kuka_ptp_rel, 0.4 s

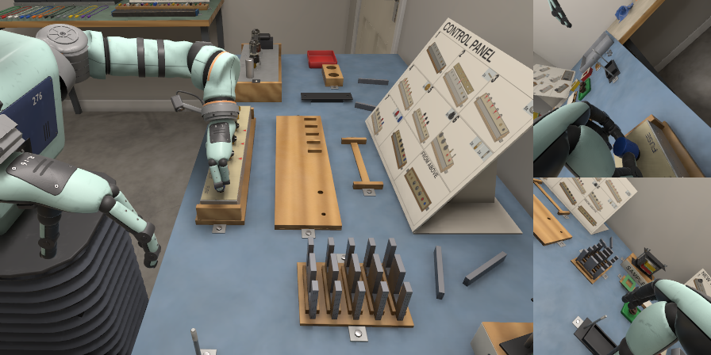R joints 57 140 -26 134 131 -58 52, 397 -331 196, -1 0 -100, 100 0 -1, 81, tips 13 -10 103, 18 89 104, 3 90 105. L joints 85 41 -54 108 105 -78 22, 467 -39 51, 1 -2 -100, -16 99 -2, 7, tips 15 -24 90, 15 -52 92, 6 -37 56. Torso joints 153. Base. Camera 563 -573 457, -2 81 -59, 100 1 -1

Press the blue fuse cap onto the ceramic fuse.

R: PTP_REL {A1 -0.12, A2 -0.05, A3 0.13, A4 -0.04, A5 -0.03, A6 -0.03, A7 0.07}
L: PTP_REL {A1 -0.54, A2 -0.10, A3 -0.05, A4 -0.41, A5 0.13, A6 0.22, A7 -0.58}
L: GRIP(0.0)
L: SET_thumb({thumb_x -0.8, thumb_y -1.8, thumb_z -0.1})
L: SET_index({index_x 0.3, index_y 1.9, index_z -1.0})
